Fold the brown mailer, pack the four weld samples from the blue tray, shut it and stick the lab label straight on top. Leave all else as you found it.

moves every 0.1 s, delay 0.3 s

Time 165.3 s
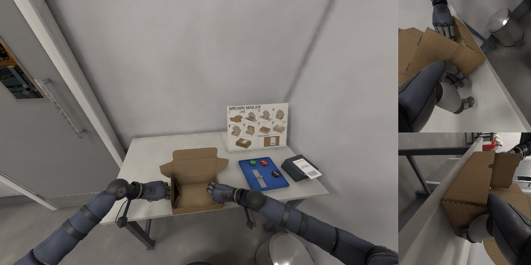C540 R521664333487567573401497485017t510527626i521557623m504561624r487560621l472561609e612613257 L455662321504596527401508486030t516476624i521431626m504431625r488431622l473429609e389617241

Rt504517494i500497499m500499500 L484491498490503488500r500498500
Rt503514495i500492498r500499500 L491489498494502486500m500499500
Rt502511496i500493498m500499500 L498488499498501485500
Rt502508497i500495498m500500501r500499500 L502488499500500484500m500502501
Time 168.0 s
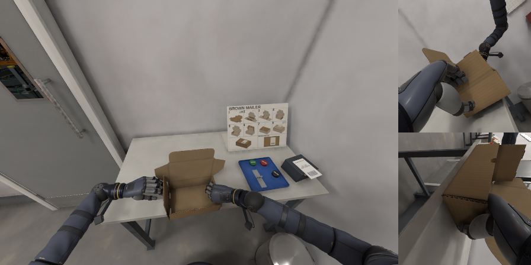C540 R518664332485567573401496484006t512539624i521559624m504561624r488560621l472561609e611614257 L455646317575566510435575491044t514483624i521424626m504423625r488423622l473421609e396623237

R500506500501500496500t503515495 L499500495
R500507500501500496500 L499499495500498499500
R500507501501500496500 L499499495500497499500
R500507500501500496500 L499500496m501500500
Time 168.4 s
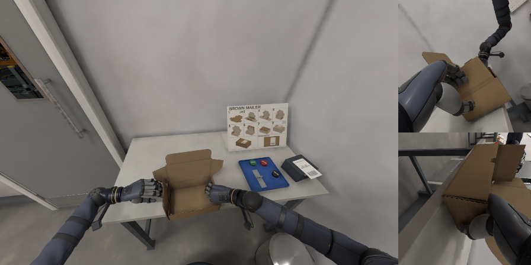C540 R518664332489567573401501484005t512539624i521558624m504560624r488559621l472561609e610616257 L454646314575565513436576489044t514483624i521424626m503423625r488423622l473421609e395624233

L499500498m501501500
hold
hold
hold
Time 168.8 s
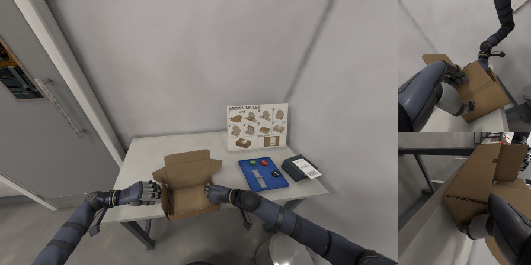C539 R518664332492567574401506484005t511539624i520558624m504560624r488559621l472561609e608618256 L453645312575564515437576488044t514483624i521424626m504423625r488423622l473421609e394624229

hold
hold
L500501502500499500500
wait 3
L505501502500500498500e501500502
L510502503500500496500
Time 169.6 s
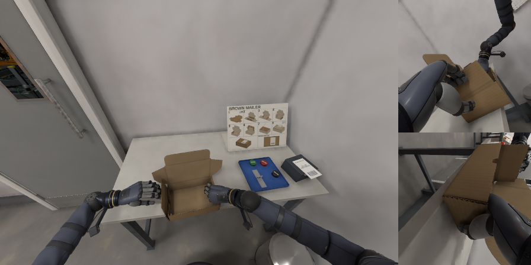C540 R518664332492567574401506484005t511539624i520558624m504560624r488559621l472561609e608618256 L453645312575564515437577487044t514483624i521424626m504424625r488423622l473421609e394624229

L511502503500500496500
Rt505515495 L511502503501500497500
L511503503
L512503503i501499499
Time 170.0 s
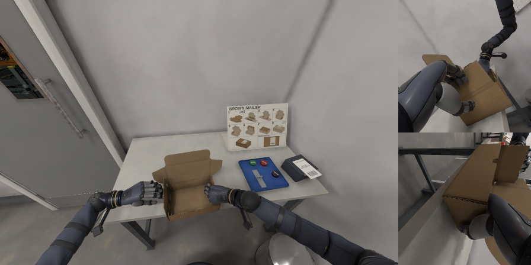C540 R518665332492567574401506484005t511539624i520558624m504560624r488559621l472561609e608618256 L455646313577562516439578487044t514483624i521424626m504424625r488423622l473421609e396624229

L512503503
L511503503
L507502502
hold
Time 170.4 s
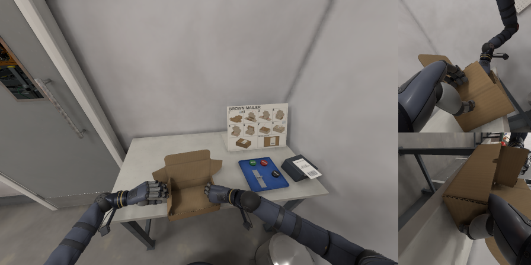C540 R518665332492567574401506484005t512539624i520558624m504560624r488559621l472561609e608618256 L461646314579560516442580488043t514483624i521425625m504424625r488423622l473421609e399626230

Ri500491497r499500500 Li500499501m499498501
hold
L501501502499500502500i500499501
L506503504498499508500m500498500
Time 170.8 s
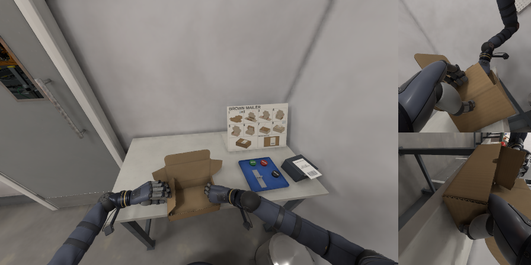C540 R518665332492567574401506484005t512539624i520558624m504560624r488559621l472561609e608618256 L463647314579560516442580488043t514483624i521424625m504425625r488423622l473421609e400627231

L510504506497500515500
L510504505496500519500i499499500
R501507501 L508503504496500519500
L507503503496500519500
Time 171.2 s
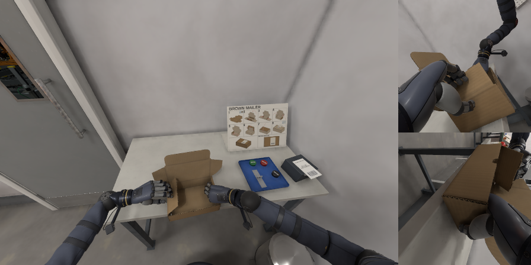C540 R518665332492567574401506484005t512539624i520558624m504560624r487559621l472561609e608618256 L464648315575564516438577487044t514483624i521423626m504424625r488423622l473421609e399627231

L506504502496500519500i500501500m500499501
L505506502496500519500
L505509502496500518500
L503516502496500516500
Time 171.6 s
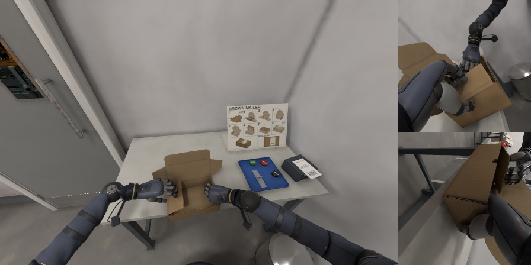C539 R518665332492567574401506484005t512539624i520558624m504560624r487559621l472561609e608618256 L467650316551585510417553483045t514483624i521423626m504423625r488423622l473421609e393622237

L501523501497500514500
L498524500497500515500
L496520500497500516500m500501500
L496514501503499515500
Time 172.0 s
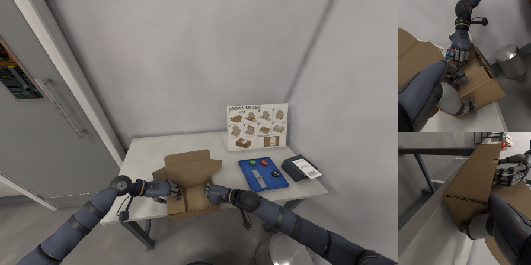C540 R518665332492567574401506484005t512539624i520558624m504560624r487559621l472561609e608618256 L468655316528596505406529481045t514483624i521424626m504423626r488423622l473421609e391618244

L497508502510499512500
L497502503515499508500m500502500
L498500504518500505500i500502499
L498499505519500504500
